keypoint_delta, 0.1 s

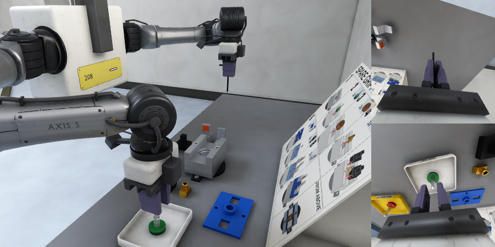R -60 317 378, 0 100 0, 44 0 90, 20. L 147 205 902, 0 100 0, 40 0 92, 5. Base. Camera 390, -1 40 92, 100 2 0

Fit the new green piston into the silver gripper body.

R500520500500500500500500500 L500500500498500495502500504
